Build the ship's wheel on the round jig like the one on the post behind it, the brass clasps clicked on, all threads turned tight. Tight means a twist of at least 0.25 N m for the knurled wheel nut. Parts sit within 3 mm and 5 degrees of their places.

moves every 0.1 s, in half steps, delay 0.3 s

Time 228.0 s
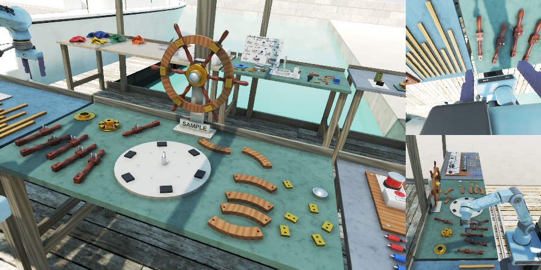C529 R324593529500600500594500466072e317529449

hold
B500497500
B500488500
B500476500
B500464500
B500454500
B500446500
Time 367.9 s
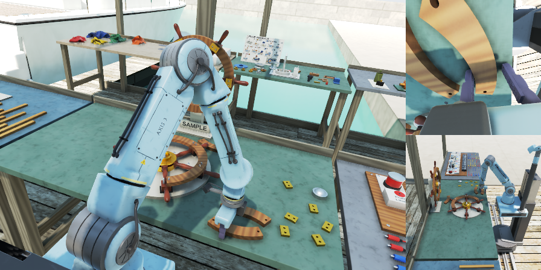C529 R531662403500600500457500410047e493539404

R500500500500500500460
hold
hold
hold
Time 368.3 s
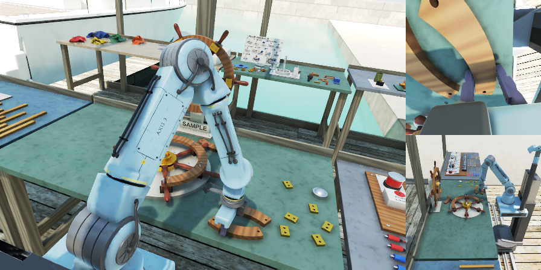C529 R531662403500600500457500410036e493539404

hold
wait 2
R500482500
R496460502
R481424510
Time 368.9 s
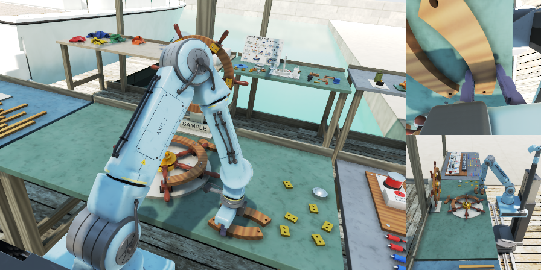C529 R531662402500600500457500410035e493539404

R463400523
R431408541500502500500e400444446
R404436557500504500500e419452436
R389470562500504500500e434470454
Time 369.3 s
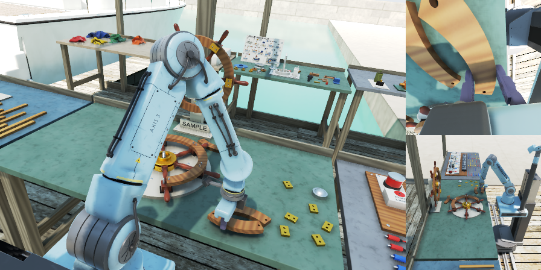C529 R530654403500600500457500410035e485534401

R384490567500504500500e435486482
R384498569
R382500569500504502500
R382500567500504502500
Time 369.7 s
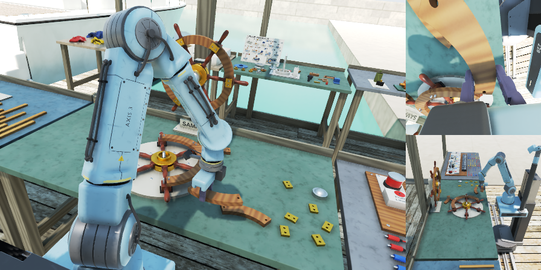C529 R511639414500600500455500411035e466524389

R382502569500504502500
R380502570
R384504567500502500500
R404508557500502500500
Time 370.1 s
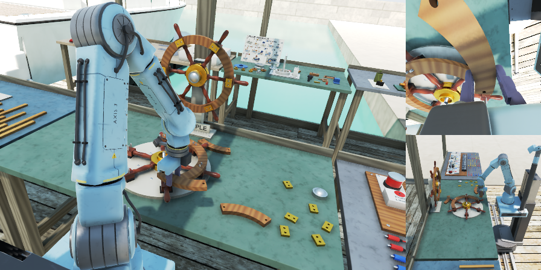C529 R485639428500600499453500412035e452524390

R427514544
R459518525502502502500
R485520510
R500514502
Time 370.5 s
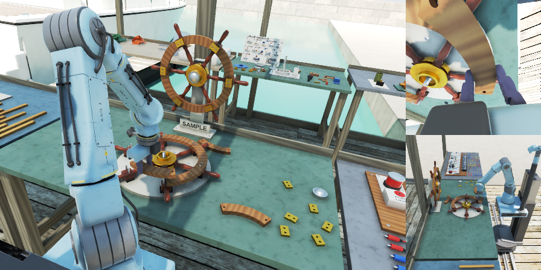C529 R461640442501600499451500413035e437528393

R500508500
R500502500
hold
hold
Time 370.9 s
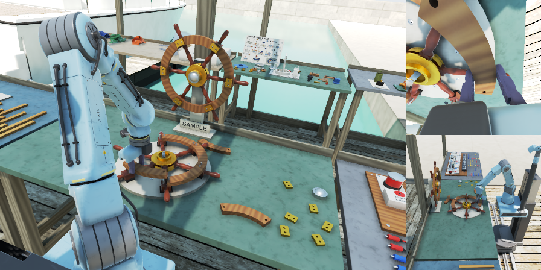C529 R455644445500600500450500413035e434531396

hold
R500502500
R500506500498500498500
R500512500
R500516500
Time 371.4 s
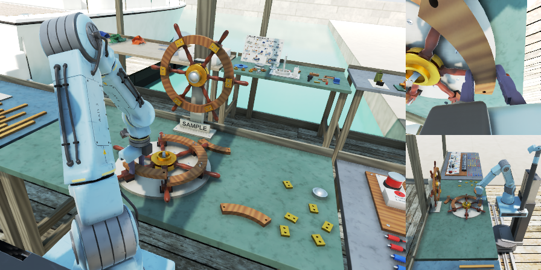C529 R455644445500600500450500413035e434531397

R500512500
R500508500
R500514500
R500520500
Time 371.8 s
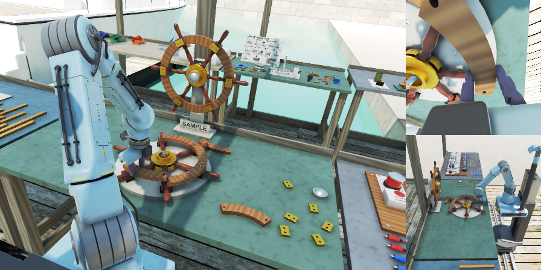C529 R455646445500600499450499413035e434532399

hold
hold
R498514500
hold
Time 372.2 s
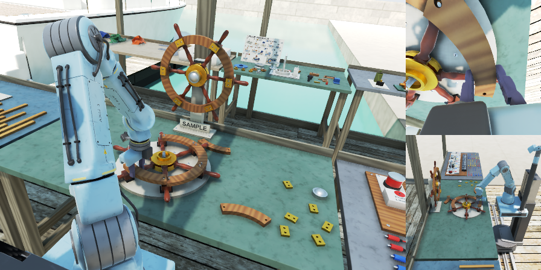C529 R455647445500600499450499414035e434533400

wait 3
R498500500497498490500
R498488500492498485500
R498482500494498487500
R500486502497500492500
R500494502498500496500
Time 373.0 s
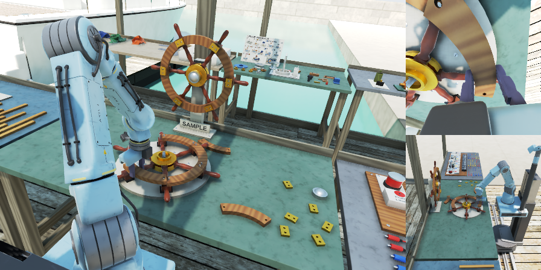C529 R455647445502600498450499413035e432533399

hold
hold
hold
R502500498497500494500
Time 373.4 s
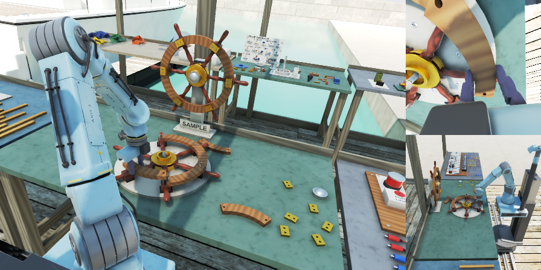C529 R455645445509599495450500413035e428534398

R503500496495500491500
R502502498497500492500
R502504498
R500508498500500498500
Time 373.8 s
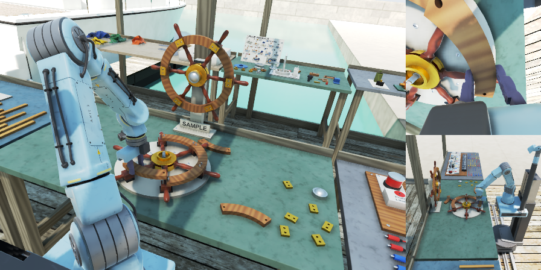C529 R455645445511599493450500413035e427534398

R500512500498500496500
R498508502
R496502502
R498502500503500506500
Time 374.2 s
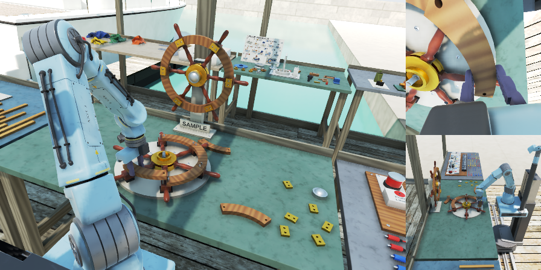C529 R455646444514599492450500413035e424535398

R500504500505500511500
R500502500
R498504500
R496510501
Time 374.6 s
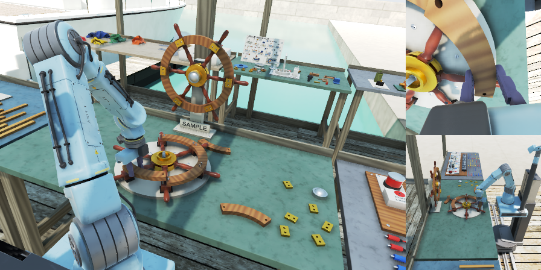C529 R455647445513599493451500413035e424536399

R500514500
hold
hold
hold
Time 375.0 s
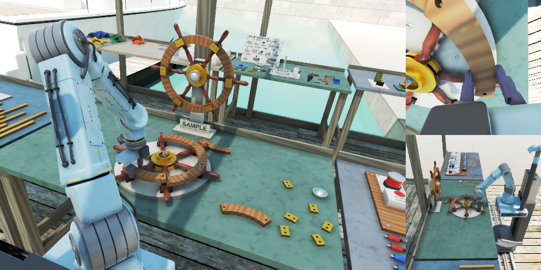C529 R455649445510599494450500413035e426536400

R502510502
R504518501
R504514501
R502508500500500500510
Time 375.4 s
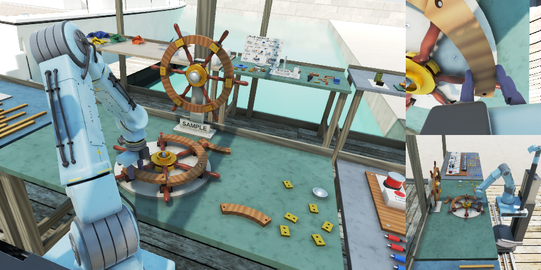C529 R455649445510599494451500413035e426536401

R500504500500500500508
hold
hold
hold
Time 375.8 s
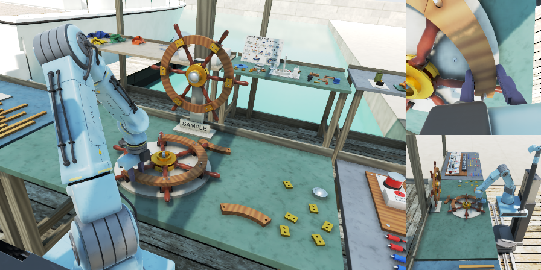C529 R455652445510599494450500413039e426538403

hold
R502496502
R502490504
R500480502
R506472499
R535462490500498502500
